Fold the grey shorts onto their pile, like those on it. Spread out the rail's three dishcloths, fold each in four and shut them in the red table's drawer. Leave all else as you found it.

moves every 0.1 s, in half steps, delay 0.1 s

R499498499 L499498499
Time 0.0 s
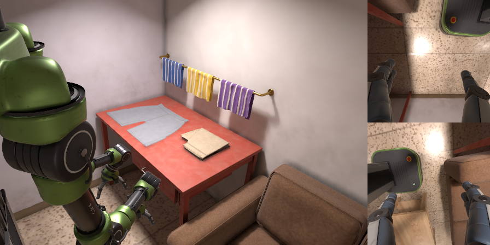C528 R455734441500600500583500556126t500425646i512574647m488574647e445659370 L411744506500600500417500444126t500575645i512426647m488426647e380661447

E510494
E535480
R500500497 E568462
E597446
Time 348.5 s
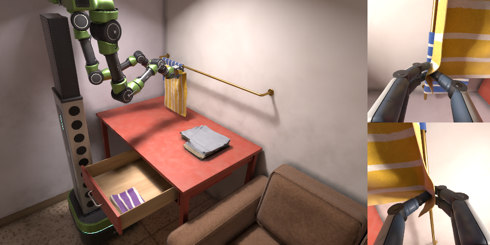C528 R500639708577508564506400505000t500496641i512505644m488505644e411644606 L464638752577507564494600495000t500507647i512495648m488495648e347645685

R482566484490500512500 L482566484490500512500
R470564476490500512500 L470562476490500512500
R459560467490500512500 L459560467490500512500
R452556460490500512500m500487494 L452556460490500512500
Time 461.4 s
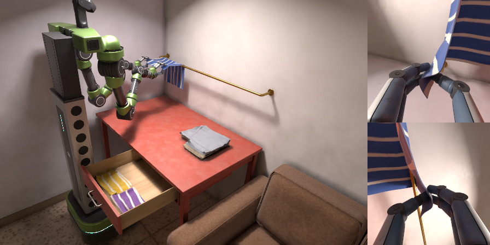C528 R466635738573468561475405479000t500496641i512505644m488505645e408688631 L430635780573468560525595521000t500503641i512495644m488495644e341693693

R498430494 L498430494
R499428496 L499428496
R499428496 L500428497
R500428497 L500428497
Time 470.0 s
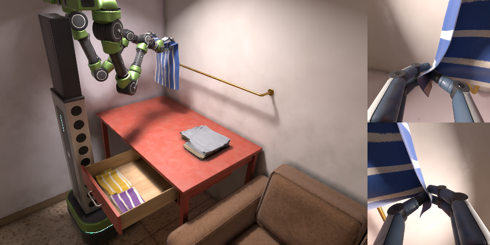C528 R483590719576484563488401490000t500496641i512505644m488505645e414641625 L447590763576484563512599510000t500503641i512495644m488494645e351643693

R524556476495500506500 L526556475496502505500
R526556478494500505500 L524556476495502506500
R526554478494500505500 L524554476494500505500
R524554479495500506500 L524554479494500505500
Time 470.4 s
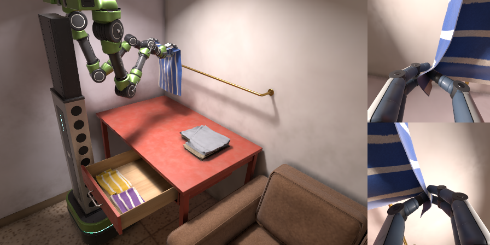C528 R488600715577489563491401493000t500496641i512505644m488505645e413643618 L452600759577489563509599507000t500503641i512495644m488494645e349644690

R524554479495500506500 L522554480495500506500
R524554482496500505500 L522554483
R524552482496500505500 L522552483496500505500
R522552483496500505500 L522552483495500506500
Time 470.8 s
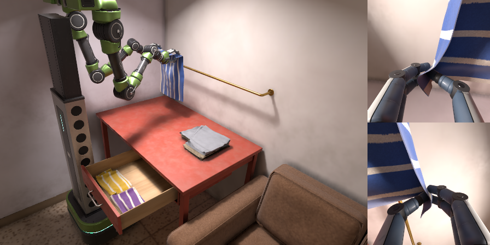C528 R493610712577493563495400495000t500496641i512505644m488505645e412644614 L456610756577493564505600505000t500503641i512495644m488494645e347644688

R522550483495500506500 L522550483495500506500
R522550486494500505500 L523550484495500506500
R520546487494500505500 L520548487496500505500
R519544488496500505500 L519542488495500504500
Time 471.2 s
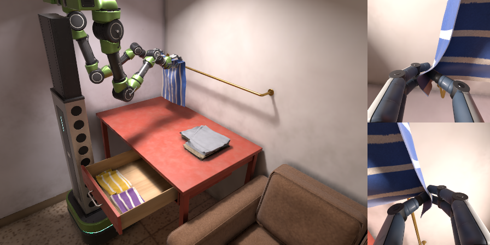C528 R497618710577497564498400498000t500496641i512505644m488505645e412644611 L460618754577497564502600502000t500503641i512495644m488494645e347644688

R515536491498502504500 L515536491495500504500
R513532490498502504500 L513532490
R509526493497500502500 L509526493498502504500
R508520494497500502500 L508522494
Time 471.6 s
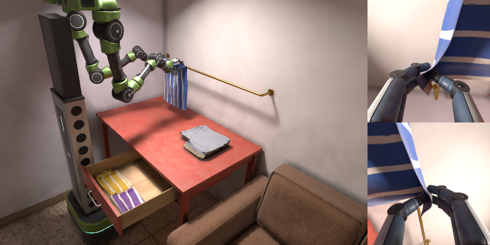C528 R500625708578501563501400500000t500496641i512505644m488505645e411645610 L463625752577500564500600500000t500503641i512495644m488494645e348644687

R506516495 L506514495
R505510496 L505510496498500501500
R500506497
hold
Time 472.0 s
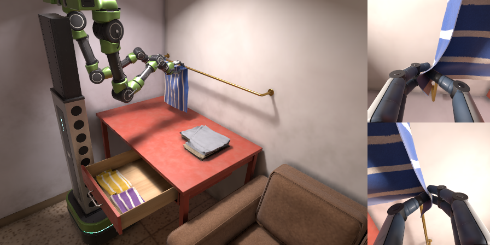C528 R501628707578502563502400501000t500496641i512505644m488505645e411645609 L465628751577502563499600499000t500503641i512495644m488494645e348644687

hold
hold
hold
R499498498
hold
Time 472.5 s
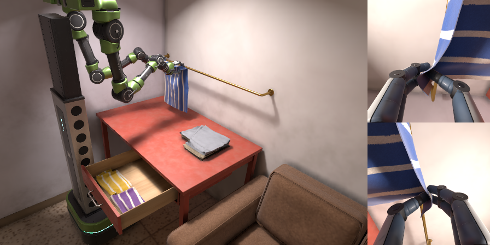C528 R501628707578502563502400501000t500496641i512505644m488505645e411645609 L465628751577502564498600499000t500503641i512495644m488494645e348644687

R498498501 L497498500
hold
hold
L497500500
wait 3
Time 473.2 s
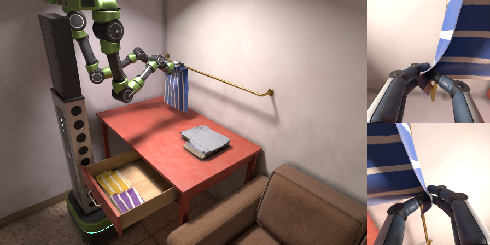C528 R501628708578502563502400501000t500496641i512505644m488505645e411645609 L465628752577502563498600499000t500503641i512495644m488494645e348644687

E490508
E471522
E454535
E454535
hold
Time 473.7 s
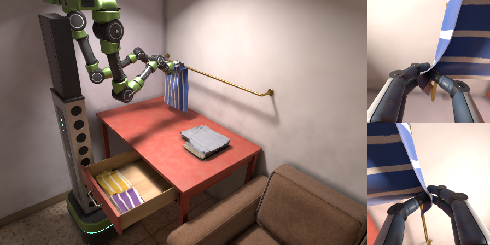C528 R501628708578502563502400501000t500496641i512505644m488505645e411645609 L465628752577502564498600499000t500503641i512495644m488494645e348644687

hold
hold
hold
hold
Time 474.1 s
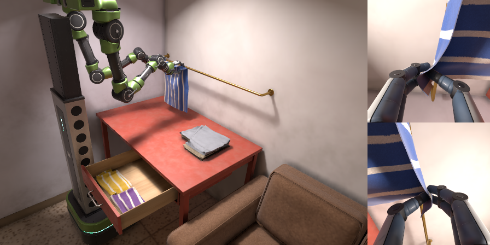C528 R501628708578502563502400501000t500496641i512505644m488505645e411645609 L465628752577502564498600499000t500503641i512495644m488494645e348644687

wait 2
R497504497499500502500 L498504499
R497512497 L496512499499500502500
R498524496497500503500 L496524499497500503500
R500534497496500505500 L496534499496500505500
R498546496495500506500 L496546499495500506500
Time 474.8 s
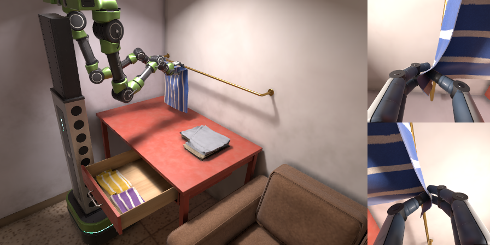C528 R501630708578503563503400502000t500496641i512505644m488505645e411645609 L465630752577503563498600498000t500503641i512495644m488494645e348644687

R497554495493500508500 L494556498493500508500
R492562493494500510500 L493562496492500509500
R491564492492500512500 L488566492491500511500
R482564484490500512500i500486493 L481564486490500512500
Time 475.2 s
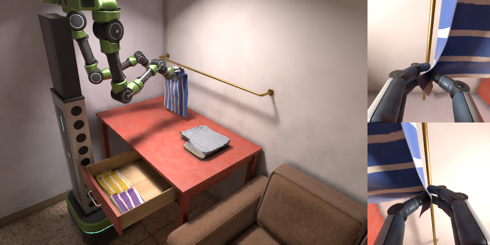C528 R501640707577509563507400506000t500496641i512505644m488505645e410645607 L464640752577509563493600494000t500503641i512495644m488494645e346644687

R471564475490500512500 L470562477488500514500
R459560468490500512500 L459560468490500512500
R452556461490500512500 L452558461490500512500
R450556460488500514500 L450556460491500513500t500486493
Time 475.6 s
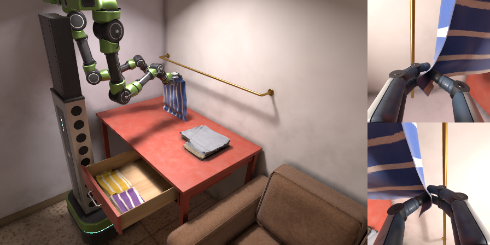C528 R497652704576519562515402512000t500496641i512505644m488505645e407646603 L460652748576519562486598488000t500503641i512495644m488494645e342645685

R450556460488500514500 L450554460491500513500
R453556462488500514500 L453556462488500514500i500513494
R455556464490500512500 L455556464488500514500m500514493
R455554464491500513500 L458554463488500514500
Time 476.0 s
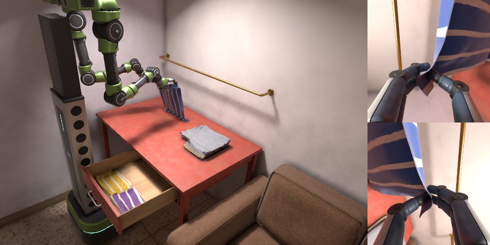C528 R488662696574529560522404519000t500496641i512505644m488505645e402646597 L451662741574529561478596482000t500503641i512494644m488494645e334646682

R456554462490500515500 L456556462488500514500
R455554461488500514500 L453554462490500512500
R456554462488500514500 L453554462490500512500
R453554462488500514500 L453554462488500514500
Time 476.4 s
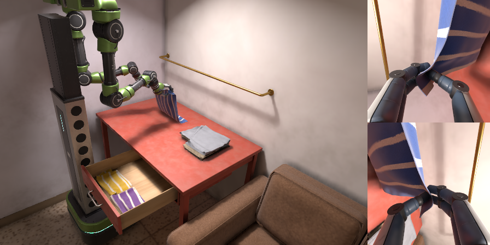C528 R480672690571539558530408525000t500496641i512505644m488505645e398646591 L444672735571539559470592475000t500502641i512494644m488494645e328646679

R453554462488500514500 L453554462488500514500t500486492i500514493
R453554462490498512500 L453554462488500514500
R453554462490498512500 L453552462488500514500
R453552462490500515500 L453552462490500515500
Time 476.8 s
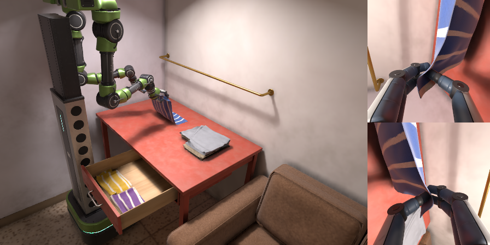C528 R472682683568549555537413531000t500496641i512505644m488505645e395645585 L435682728568548556463588469000t500502641i512494644m488494645e322646678

R453552462490500515500 L455552461490500515500
R455552461488500514500 L453554460488500514500
R453552460488500514500 L453552462490500512500
R452552461488500514500 L452552461490500512500
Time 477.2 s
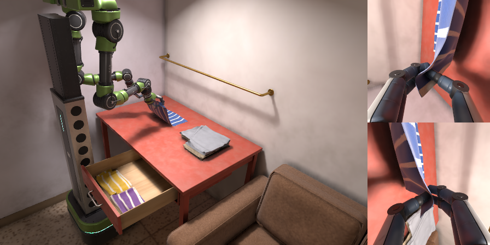C528 R464692677563558552545418537000t500496641i512505644m488505645e392644580 L427692721563558552456582463000t500502641i512494644m488494645e317645677

R452552461488500514500 L453552462488502514500
R453552462488500514500 L452552461487500515500
R453554462490500515500 L453554462487500515500
R453554462488500516500 L453554462488500514500
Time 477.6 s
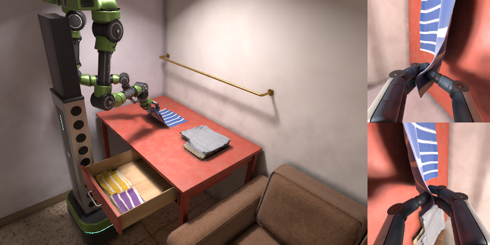C528 R456702670558566547551425542000t500497641i512505644m488505645e390643576 L419702714558566548449575458000t500502641i512494644m488494645e312644676

R456554462487500515500 L455554461487500515500
R455554461487500515500 L453554462487500515500
R453554460487500515500 L453552462487500515500
R452552461487500515500 L453552462487500515500
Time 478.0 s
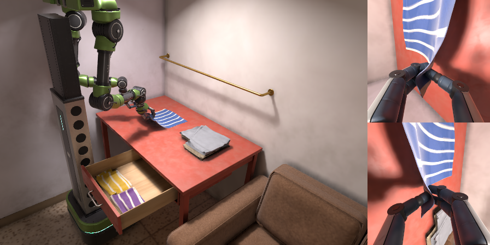C528 R448712663552575542558433547000t500497641i512505645m488505645e390642573 L411712708551574543443567452000t500502641i512494644m488494645e309644676

R453552462488500516500 L453550460487502515500
R452550461490500515500 L452550461487500515500
R452548461488500516500 L452548461487500515500
R450544460486500517500 L450546460486500517500
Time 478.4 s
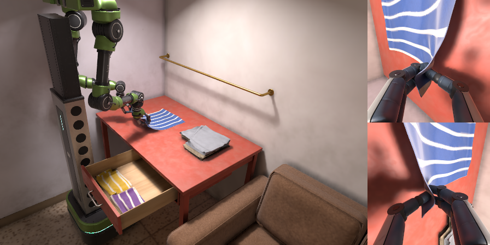C528 R438723655544583536564444552000t500497641i512505645m488506645e389641570 L401723700543583536436556447000t500502641i512494644m488494645e306643677

R450540460484500518500 L450542460484500518500
R452536461483500520500 L452536461483500520500
R456530465483498523500 L456530465482500521500
R462524470485500521500t500513493 L464524469483502520500
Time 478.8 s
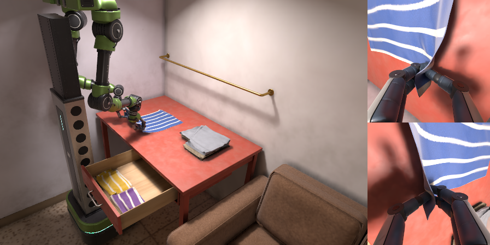C528 R429730648534590527570456557000t500497641i512505645m488506645e390641569 L392730693534590528431544442000t500502641i512494644m488494645e305643677

R470518474486500517500 L470518474486500517500
R477514480488500514500 L477514480488500514500t500487493
R483510486492500509500 L483508486492500509500
R491504492495500506500i500486493 L491504492
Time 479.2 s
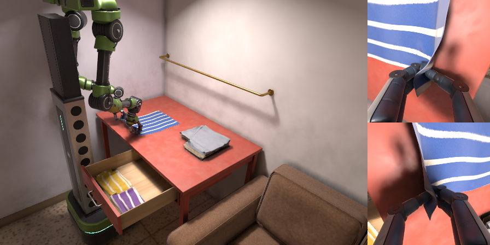C528 R424733644525595520573468560000t500497640i512505645m488506645e390642570 L387733688525594521427533440000t500502641i512494644m488494645e306643677

R495502496
hold
hold
hold
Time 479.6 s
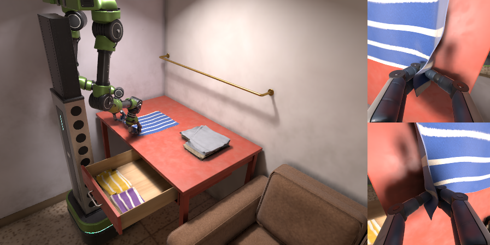C528 R423734643523596518574471561000t500497640i512506645m488506645e390642571 L386734687523595519426530439000t500502641i512494644m488494645e307643677

hold
hold
R500500500 L500502500
hold
hold
R500500500
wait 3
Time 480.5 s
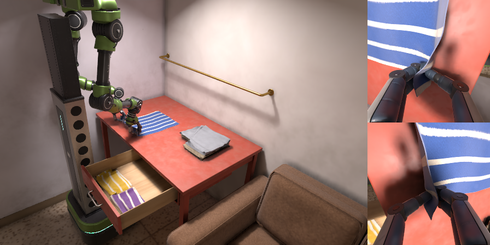C528 R423734643523596518574471561000t500497640i512506645m488506645e390642571 L386734687523595519427530439000t500502641i512494644m488494645e307643677

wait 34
Rt500510495i500489494m500489494 Lt500490495i500511495m500512494
Rt500497501i500501499m500501499 Lt500504500i500499499m500499498
Rt500482504i500515501m500515501 Lt500519504i500485502m500485501
Rt500479505i500520502m500519502 Lt500524505i500484502m500481501
Rt500478504i500519502m500519502 Lt500523505i500482502m500482502
Rt500488502i500510501m500510501 Lt500512502m500490501
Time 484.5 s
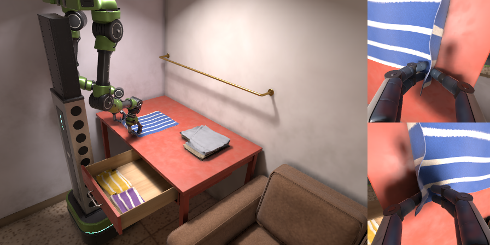C528 R423734643523596518574471561015t500484644i512516646m488516646e390642571 L386734687523595519427530439015t500516644i512484646m488483646e307643677

Rt500495500 Lt500504500i500495500m500496500
Rt500499500 Lm500499500
R497500497 L497498497
R492498493 L494498495
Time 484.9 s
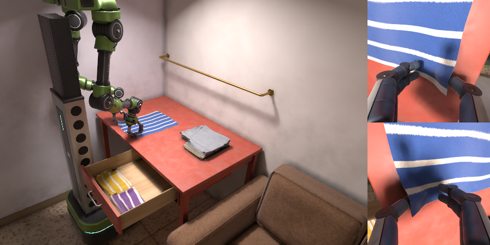C528 R423734643523596518574471561036t500473645i512526647m488526647e390642571 L386734687523595519427530439036t500527645i512474647m488474647e307643677

R489498491 L491498492
R489498491 L491498492
R492498493 L491498492
R494496495 L492498493
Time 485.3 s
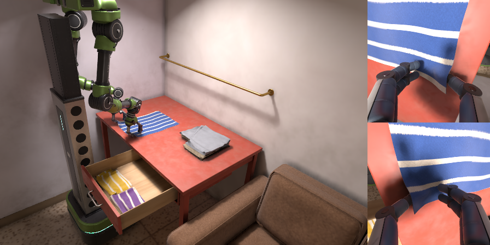C528 R422734642523596518574471561036t500473645i512526647m488526647e390641570 L385734686523595519427530439036t500527645i512474647m488474647e306643677

R494496495 L494498495
R494498495 L494498495
R493498496 L494496495
R493498496 L494496495
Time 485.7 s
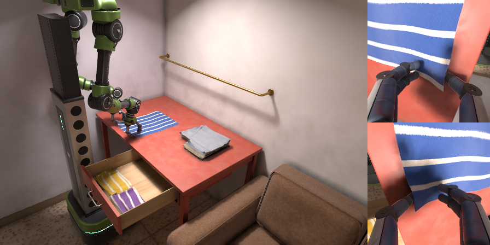C528 R421733641523596518574471561036t500473645i512526647m488526647e390641569 L384734686524595519427530439036t500527645i512474647m488474647e304643678

L495498496
R497498497 L495498496
R494498495t500498500i500502500m500502500 L494500495499500502500t500502500i500498500m500498500
R489498491499500502500 L490498494497500503500
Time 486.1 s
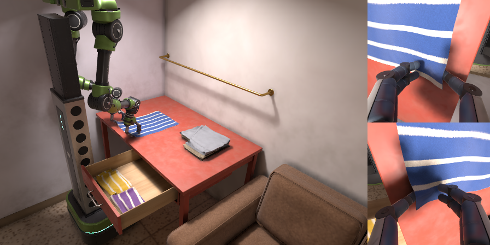C528 R420733640523596518574471561036t500473645i512526647m488526647e390641568 L383733685523595519427530439036t500527645i512474647m488474647e303642678

R483498486497500503500 L484498488496500505500i500498500
R477498480496500507500 L477496480495500506500
R474490478 L474492478
R473482479500500500500 L473482479500500500500
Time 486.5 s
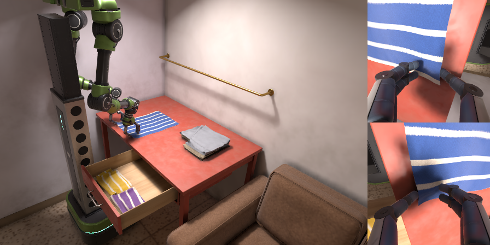C528 R417733638521596517574473561040t500471645i512528647m488528647e390640566 L381733683521596517426527439040t500529645i512472647m488472647e302642678

R479470485504500495500 L479470485504500495500
R488462492505500494500 L489462491505500494500
R500456500507500492500 L498456499507500492500
R506454505507500492500 L506454505507500492500
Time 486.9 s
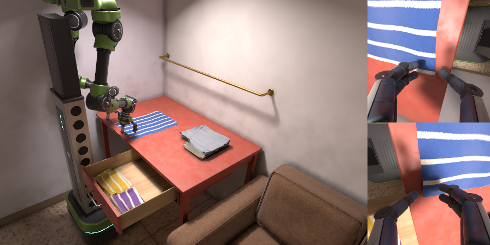C528 R414728635522596518574471561040t500471645i512528647m488528647e390638560 L377728680522596518426529439040t500529645i512472647m488472647e297640680

R510458506505500494500 L509458508507500492500
R513464509504500495500 L514464512
R518472513 L517472514
R522476514 L521476515
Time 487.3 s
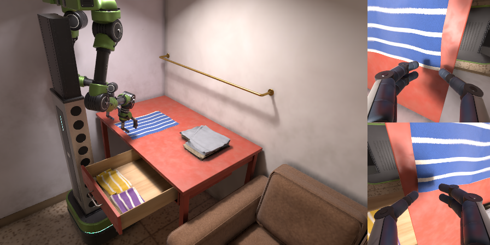C528 R416720637526594521573466560040t500471645i512528647m488528647e389636557 L379720681527594522428534440040t500529645i512472647m488472647e294639680

R528478516 L526478519
R534480519 L530480523
R537484521 L533482526
R541486522 L535486527
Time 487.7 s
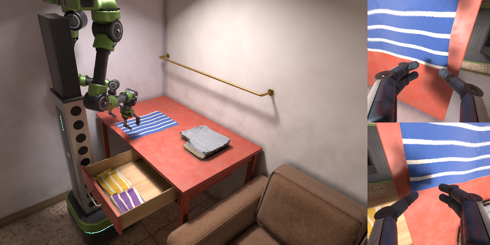C528 R420717639526594522573466560040t500471645i512528647m488528647e387638560 L383717684527594521428534440040t500529645i512472647m488472647e297640678

R537490521 L536490526
R531494516 L527496521
R519498511 L519498514
R512500505
